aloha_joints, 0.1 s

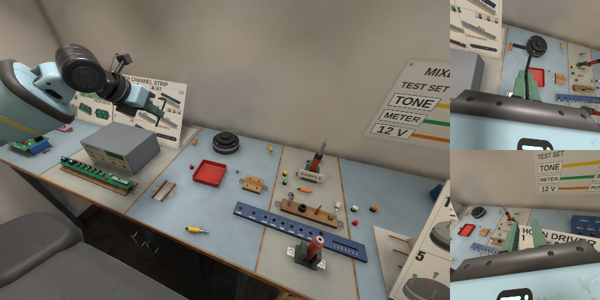R joints 82 91 -45 130 73 -40 -152, 499 -345 334, 84 33 -42, 37 -93 2, 25. L joints 84 76 -42 113 77 -73 -148, 534 399 281, 65 -15 -75, -9 -99 12, 4. Torso joints 450. Base. Head 22 40. Camera 167 32 534, 71 29 -64, 37 -93 0
[1.472, 1.320, -0.740, 1.974, 1.349, -1.278, -2.591, 0.04, 1.426, 1.582, -0.792, 2.265, 1.276, -0.706, -2.650, 0.23, 0.450, 0.000, 0.000, 0.000, 0.383, 0.697]

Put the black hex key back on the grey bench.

[1.493, 1.249, -0.773, 1.872, 1.339, -1.398, -2.574, 0.00, 1.426, 1.582, -0.793, 2.265, 1.276, -0.706, -2.651, 0.23, 0.450, 0.000, 0.000, 0.000, 0.381, 0.697]
